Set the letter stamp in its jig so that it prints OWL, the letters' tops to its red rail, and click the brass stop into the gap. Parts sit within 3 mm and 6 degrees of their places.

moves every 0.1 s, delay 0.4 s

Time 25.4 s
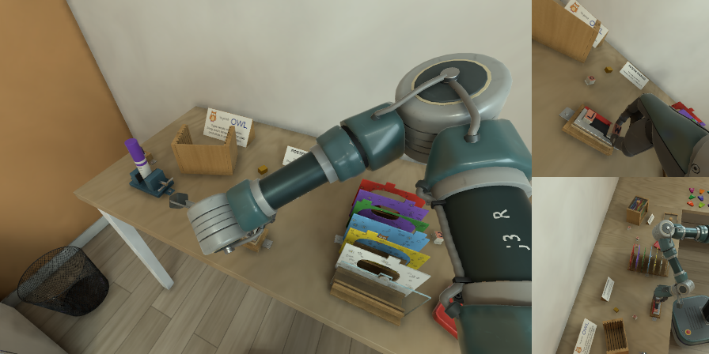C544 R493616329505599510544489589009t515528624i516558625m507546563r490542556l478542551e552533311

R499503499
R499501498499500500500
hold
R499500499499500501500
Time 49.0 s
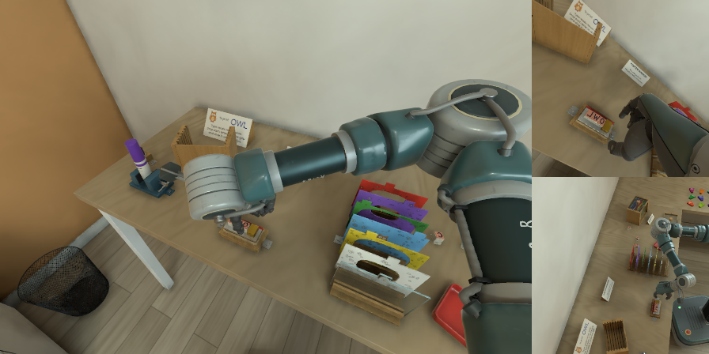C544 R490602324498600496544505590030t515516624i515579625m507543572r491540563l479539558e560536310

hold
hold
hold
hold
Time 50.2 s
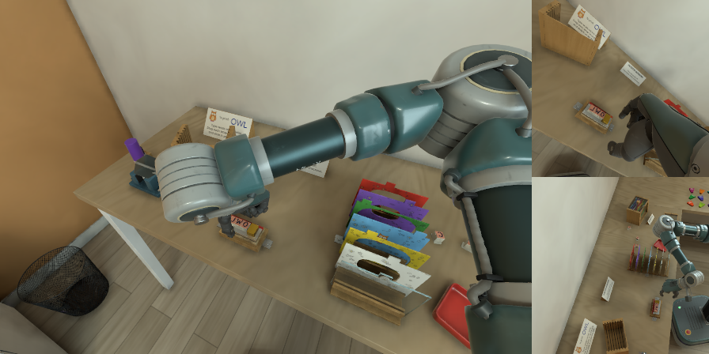C544 R487595318498600496544505590030t515515624i515578625m507543574r491540566l479539560e557530309

done
